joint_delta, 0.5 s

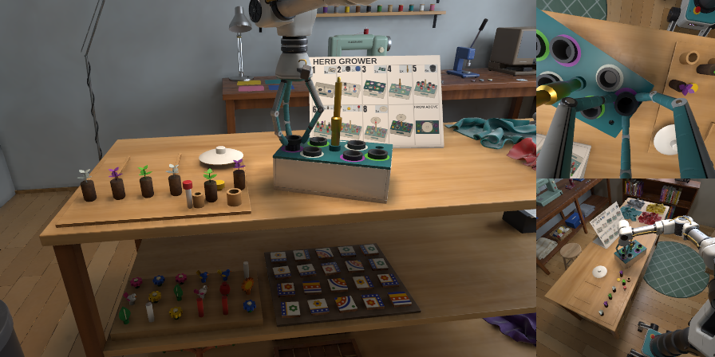R joints 62 61 -75 89 77 -80 -41, 572 -456 118, 0 0 -100, 37 93 0, 39, tips 0 -25 199, 23 14 199, -23 14 199. Torso joints 506. Base. Camera -301 -303 408, 91 -9 -41, -11 -99 -2

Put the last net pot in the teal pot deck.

R489494497490494514497485t500507499i490494497m509495497
